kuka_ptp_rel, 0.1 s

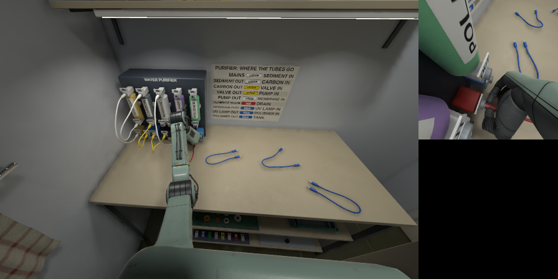R joints 77 49 66 -13 -97 114, 221 -758 59, 46 -44 -77, -86 0 -52, 2, tips 18 40 128, 25 69 132, 8 54 76, -14 51 67. Torso joints 504. Base. Head -86 43. Camera 36 -83 690, 5 -73 -68, -100 -7 0

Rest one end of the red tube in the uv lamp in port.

GRIP(10.0)
SET_thumb({thumb_x 1.0, thumb_y -4.3, thumb_z -0.1})
SET_index({index_x -1.0, index_y 5.2, index_z -1.2})
SET_middle({middle_x 0.0, middle_y -1.0, middle_z 3.9})
SET_ring({ring_x 0.0, ring_y -2.4, ring_z 4.4})
